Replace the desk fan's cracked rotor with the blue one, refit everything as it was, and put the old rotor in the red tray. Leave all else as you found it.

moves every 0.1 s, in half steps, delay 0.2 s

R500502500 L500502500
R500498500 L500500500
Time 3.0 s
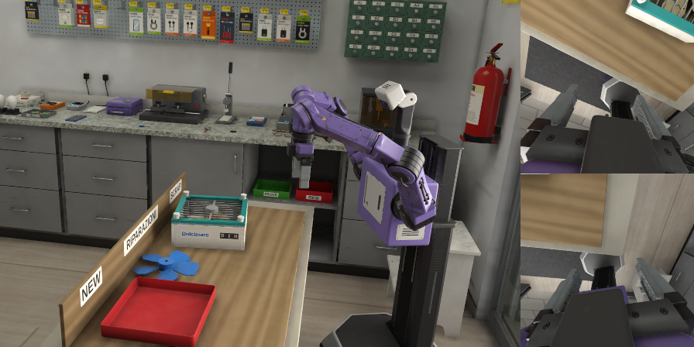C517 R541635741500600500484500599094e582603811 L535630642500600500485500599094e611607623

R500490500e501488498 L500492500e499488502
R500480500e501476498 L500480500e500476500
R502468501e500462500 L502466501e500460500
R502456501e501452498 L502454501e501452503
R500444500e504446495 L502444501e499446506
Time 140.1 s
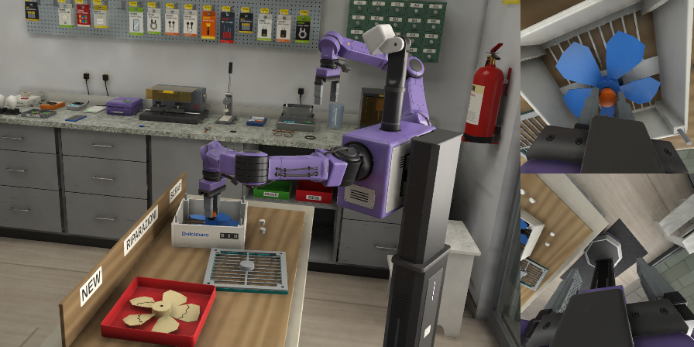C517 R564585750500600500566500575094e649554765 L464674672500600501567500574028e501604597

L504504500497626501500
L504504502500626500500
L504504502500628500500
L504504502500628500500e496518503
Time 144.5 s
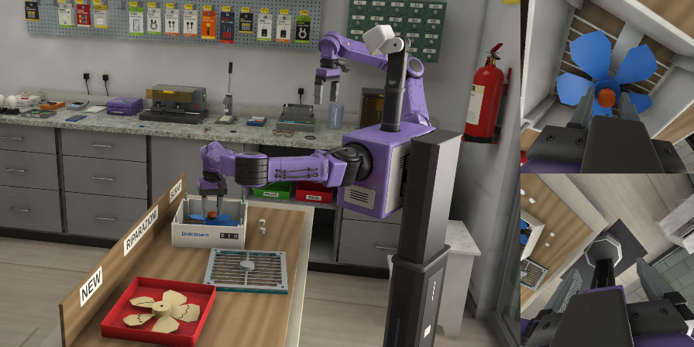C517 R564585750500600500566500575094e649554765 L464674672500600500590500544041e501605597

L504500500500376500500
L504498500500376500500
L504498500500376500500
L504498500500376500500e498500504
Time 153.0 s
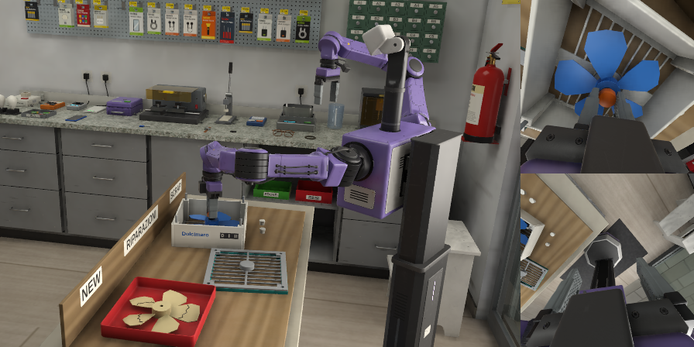C517 R564585750500600500566500575094e649554765 L464675673500600500489500599028e501603598

L504500502500626500500
L504500502500626500500e498516504
L504500502500626500500
L504500502500626500500
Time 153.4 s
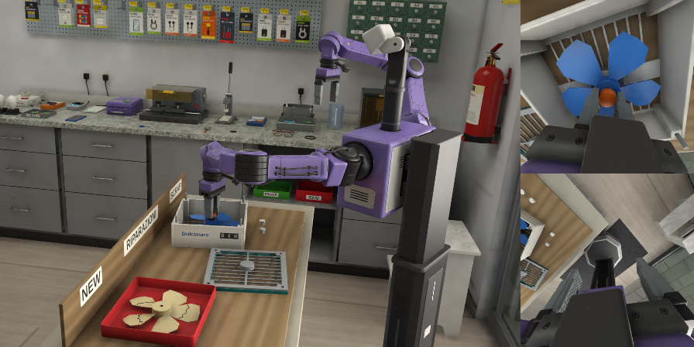C517 R564585750500600500566500575094e649554765 L464675672500600500563500578028e501604598

L504500502500628500500
L504500502500628500500
L504500502500626500500e497516501
L504500502500626500500
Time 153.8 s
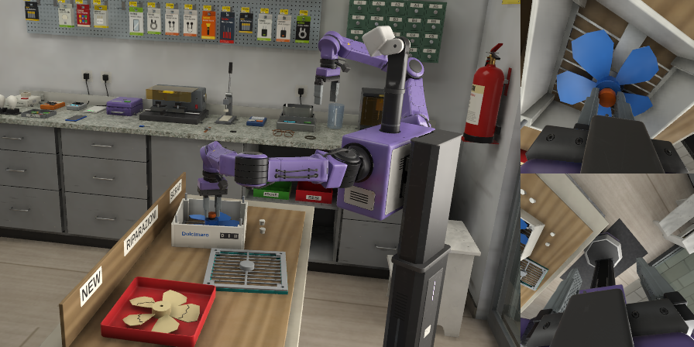C517 R564585750500600500566500575094e649555765 L464675672500600500600500509028e501606597

L504500500500626500500
L504500500498626499500
L504500500498626499500e496516503
L506500501498626499500
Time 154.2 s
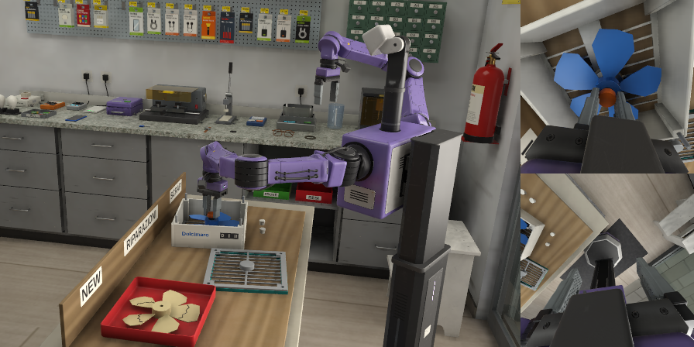C517 R564585750500600500566500575094e649554765 L464675672499600500576501435028e501607597

L506500501498626499500
L506500501498626499500
L506500501498626499500
L506500501498626499500
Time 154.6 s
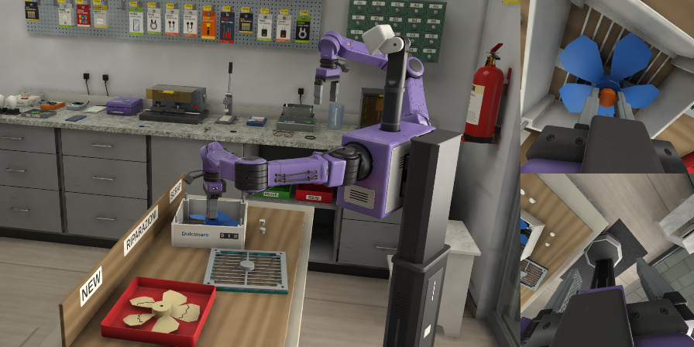C517 R564585750500600500566500575094e649554765 L464675673500600500507500400028e501609597

L506500501498628499500e496512505
L504500500498628499500
L504500500500626500500
L504500500499618502500
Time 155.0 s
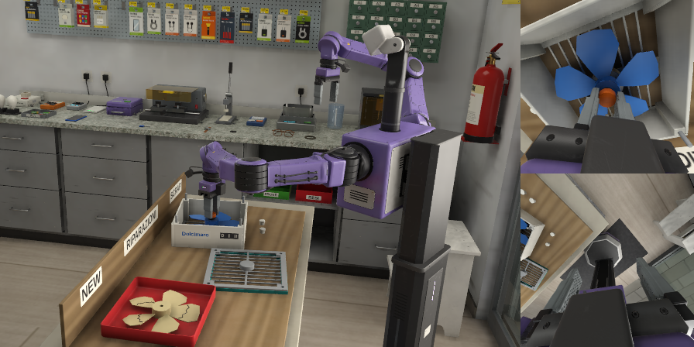C517 R564585750500600500566500575094e649555765 L464675673500600500433500425028e501610597

Re466490488 L504500500499582502500e498512504
hold
hold
L504500500500502500500
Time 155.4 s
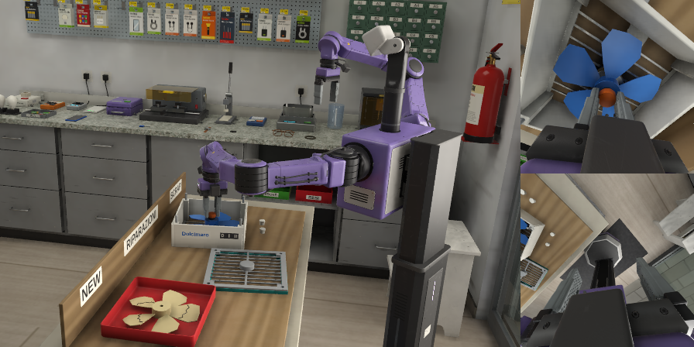C517 R564585750500600500566500575094e649554765 L464675673500600500404500472028e501611597

hold
hold
L504500500499500502513
hold
hold
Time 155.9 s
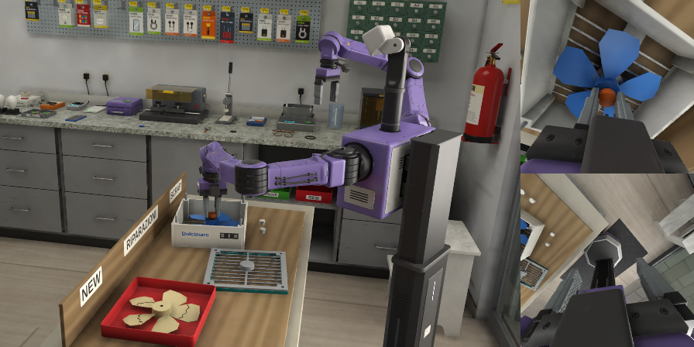C517 R564585750500600500566500575094e649554765 L464675673500600500404500473028e501611597

L504498500500500500500
L504500500500492500500
L504500502500456500500
L504500502500412500500
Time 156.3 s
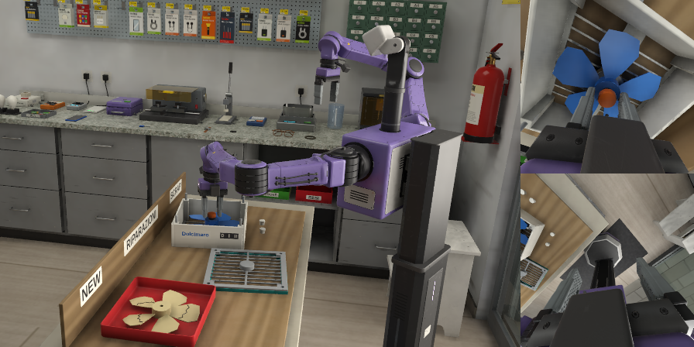C517 R564585750500600500566500575094e649554765 L464675672500600500404500472041e501611597

L504500502500384500500
L504500500500374500500e496498503
L504500500500374500500
L504500500500372500500
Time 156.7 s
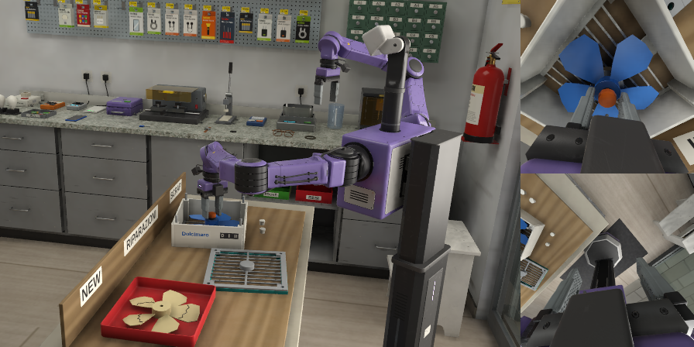C517 R564585750500600500566500575094e649554765 L464675673500600500432500427041e501610597

L503500499500372500500
L504498500500372500500e498498504
L504498500500372500500
L504500500500372500500
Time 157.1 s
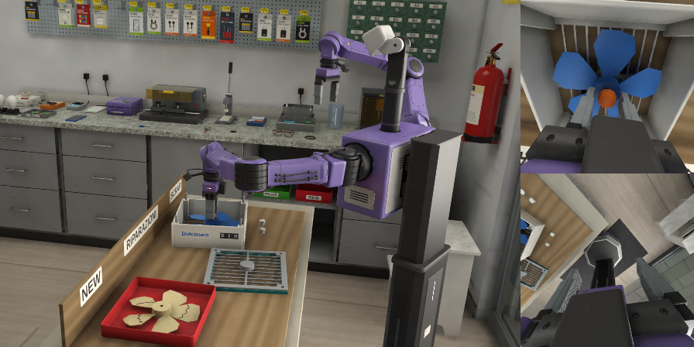C517 R564585750500600500566500575094e649555765 L464675673500600500505500400041e501608597

L503500499500372500500e497498505
L504500500499374502500
L504500500499374502500
L504500502500374500500
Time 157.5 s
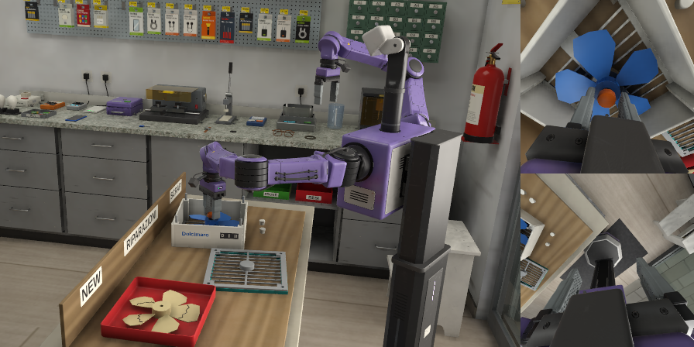C517 R564585750500600500566500575094e649554765 L464675673500600500576500435041e501607597

L504500502500372500500e497500505
L504500500500372500500
L504500500500372500500
L503498499502372501500
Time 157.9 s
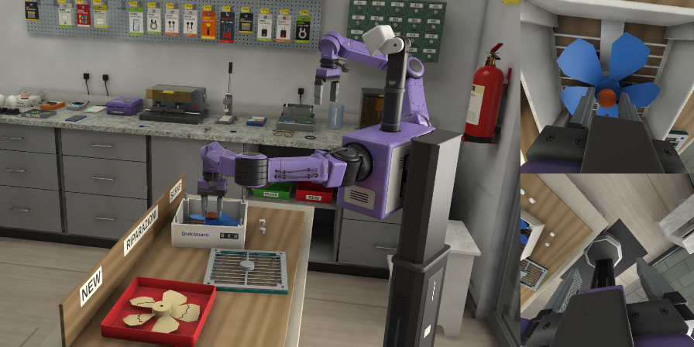C517 R564585750500600500566500575094e649554765 L464675673500600500600500509041e501606598

L504498500502372501500e499500502
L504500500500372500500
L504502500500374500500
L504500502500374500500
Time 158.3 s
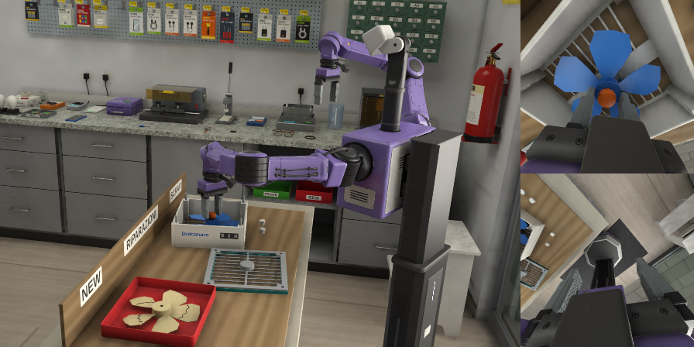C517 R564585750500600500566500575094e649554765 L464675673500600500562500578041e501605597

L504500502500372500500
L504498500500372500500e498498504
L504500500500372500500
L505500498500380500500
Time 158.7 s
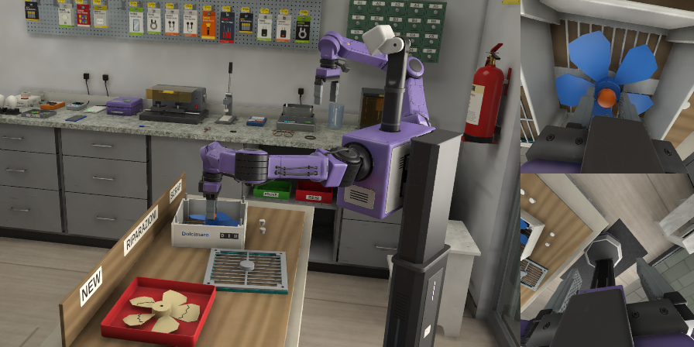C517 R564585750500600500566500575094e649554765 L464675673500600500487500599041e501602598

L504500500500418500500
L504498500500460500500
L504500500
L503500499500498500460
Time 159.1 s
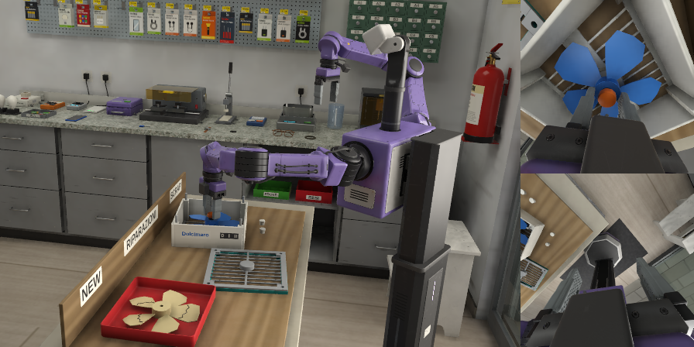C517 R564585750500600500566500575094e649554765 L464675673500600500429500571041e501601598

hold
hold
hold
hold
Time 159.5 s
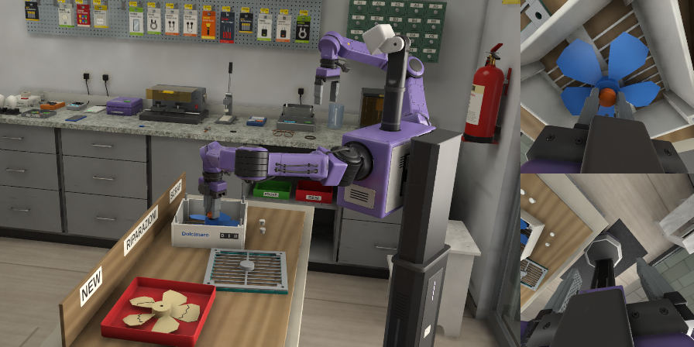C517 R564585750500600500566500575094e649554765 L464675673500600500428500569029e501601598

hold
L504500500500544500500
L504500500500590500500
L504500500500620500500e499520497
L504500500500624500500
L504500500500626500500
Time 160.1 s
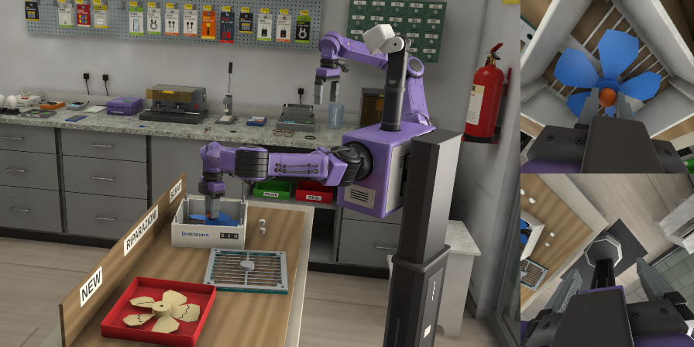C517 R564585750500600500566500575094e649554765 L464675673500600500464500593029e501602598

L504500502500626500500
L504500502500626500500
L504500502500626500500e498514504
L504500502500626500500
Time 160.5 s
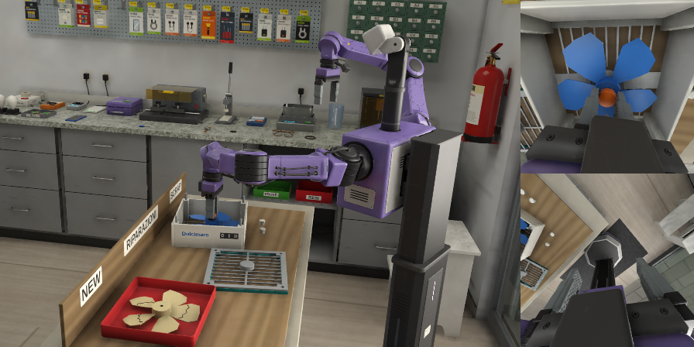C517 R564585750500600500566500575094e649554765 L464675672500600500541500591029e501604598

L504500502500626500500
L504500502500626500500
L504500502500628500500e496516503
L504500502500628500500
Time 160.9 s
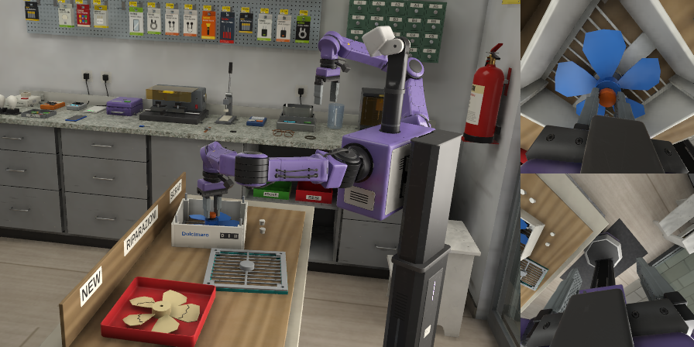C517 R564585750500600500566500575094e649555765 L464675672500600500594500534029e501605597

L504500502500626500500
L504500502498626499500
L505500503498626499500
L505500503498626499500e496518503
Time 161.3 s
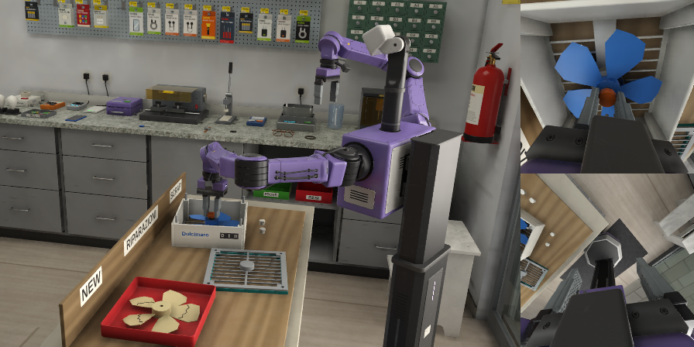C517 R564585750500600500566500575094e649554765 L464675672500600500590500457029e501607597

L506500501500626500500
L506500501500626500500
L506500501498626499500
L506500501498626499500
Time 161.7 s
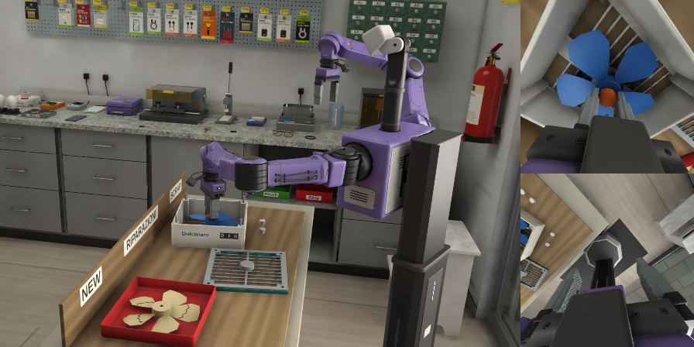C517 R564585750500600500566500575094e649554765 L464675672500600500532501405029e501609597

L506500501498626499500
L506500501498628499500e496512505
L506500501498620499500
L506500501499584502500
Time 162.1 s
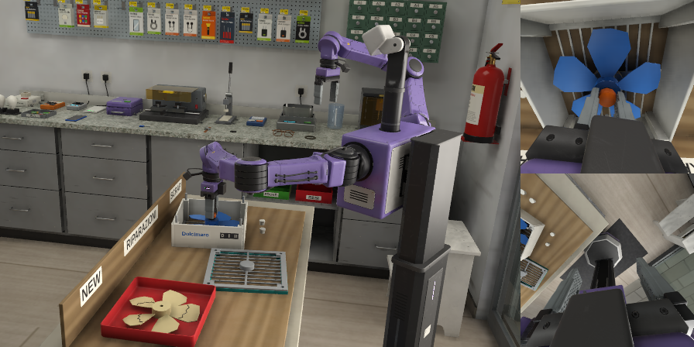C517 R564585750500600500566500575094e649554765 L464675673500600500455500411029e501610597

L504500500499542502500
hold
hold
hold
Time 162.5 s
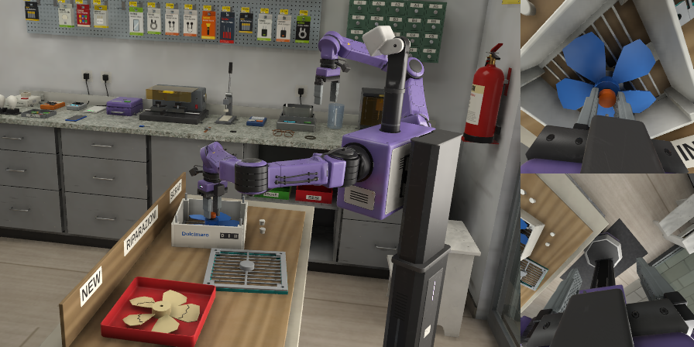C517 R564585750500600500566500575094e649555765 L464675672500600500426500432029e501610597

L504500502500502500513
hold
hold
hold
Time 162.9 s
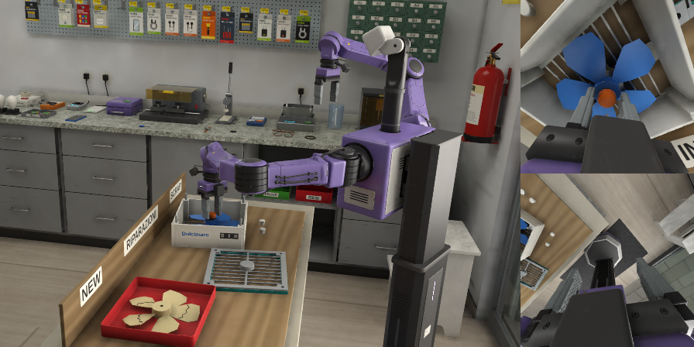C517 R564585750500600500566500575094e649555765 L464675673500600500426500433042e501610597

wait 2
L504482500
L507464495500492500500
L515454478500462500500
L524458458500428500520
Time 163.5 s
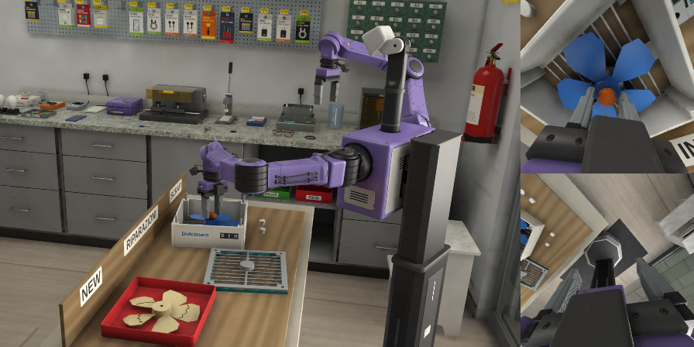C517 R564585750500600500566500575094e649555765 L464672672500600500427500432042e501610596

L533466440500398500500
L538476430500382500500
L540486426500372500500
L541492424500370500500
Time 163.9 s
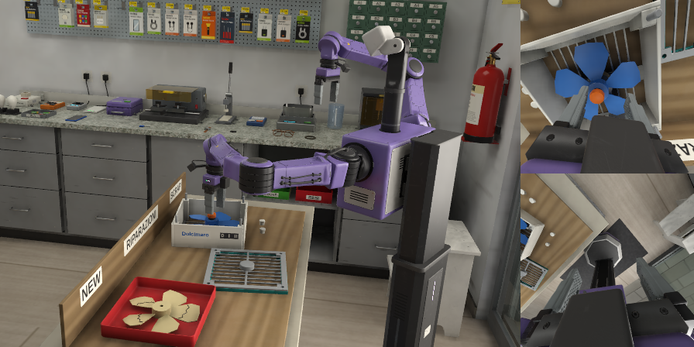C517 R564585750500600500566500575094e649555765 L469666663499600500473500404062e506608587

L541494424501370498500
L543496425501370498500
L543498425499370497500e555512444
Re468486493 L543500425498370499500e558506448
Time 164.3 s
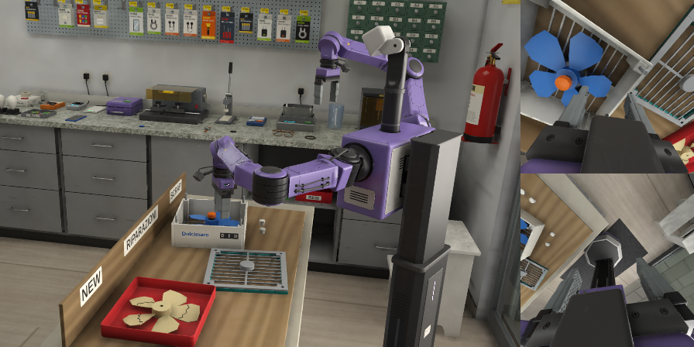C517 R564585750500600500566500575094e649555765 L475664649499600501552501415062e516611574

L541500424498370499500e563504448
L541502424498370499500
L541502424501372498500
L541502424501372498500
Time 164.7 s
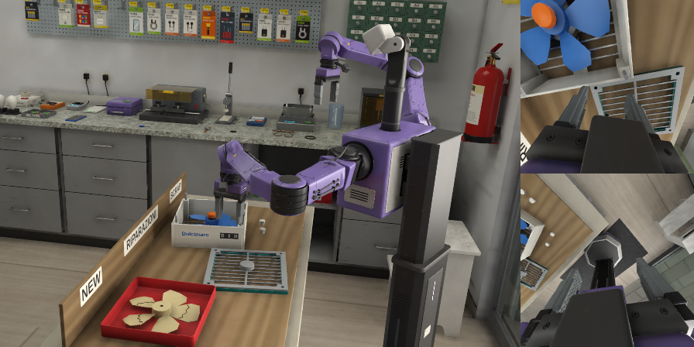C517 R564585750500600500566500575094e649555765 L482664636499600500598501480062e529613564

L541504424501372498500
L541506424498370499500
L540510426498370499500
L540516426498372499500
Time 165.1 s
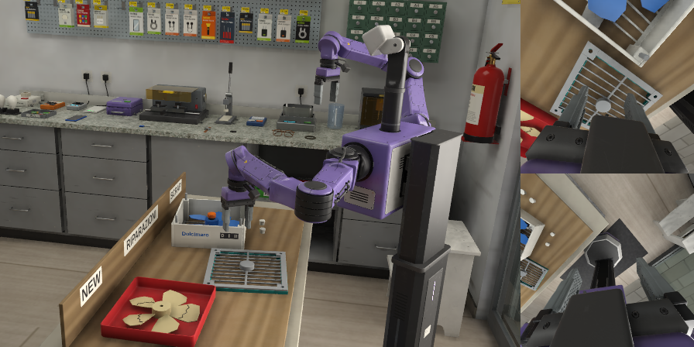C517 R564585750500600500566500575094e649555765 L489665622500600501582500557062e545612557

L538524430500380500500
L535534437500392500500
L524540458500426500500
L515542478500462500500
